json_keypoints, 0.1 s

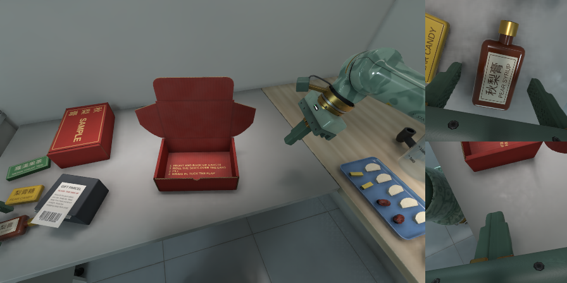R 478 -206 188, 1 42 -91, 100 2 2, 0. L 307 561 37, 4 -13 -99, -94 -35 1, 85. Base. Head 0 48. Camera 148 0 548, 67 0 -74, 0 -100 0
{"right": {"points": [476.5, -256.8, 297.2, 467.6, -206.4, 188.2, 487.6, -206.1, 188.5]}, "left": {"points": [301.5, 577.0, 156.3, 257.4, 542.9, 37.8, 355.8, 579.8, 37.1]}, "base": [0.0, 0.0, 0.000], "head": [-0.001, 0.837]}

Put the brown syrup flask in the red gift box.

{"right": {"points": [475.9, -257.0, 297.5, 467.1, -206.5, 188.5, 487.1, -206.2, 188.9]}, "left": {"points": [301.3, 575.8, 139.9, 257.7, 541.9, 21.1, 356.0, 579.1, 20.9]}, "base": [0.1, 0.0, 0.000]}
